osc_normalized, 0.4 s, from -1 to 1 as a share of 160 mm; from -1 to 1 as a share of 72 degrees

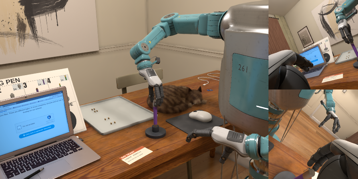R 323 -318 151, 0 0 -100, 6 100 0, 34, tips 15 22 125, 24 71 126, 6 71 126. L 342 27 113, 12 -66 -74, -61 54 -58, 96, tips 15 12 123, 21 -106 124, 4 -106 125. Base. Camera 823 566 535, -40 -86 -31, -90 43 -4

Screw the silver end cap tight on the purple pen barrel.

[0.005, 0.010, 0.006, 0.002, 0.001, 0.699, 0.29, 0.000, 0.000, 0.000, 0.000, 0.000, 0.000, 0.000, 0.000, 0.000, 0.000, 0.000, 0.000, 0.000, 0.000, 0.000, -1.00, 0.000, 0.000, 0.000, 0.000, 0.000, 0.000, 0.000, 0.000, 0.000, 0.000, 0.000, 0.000]
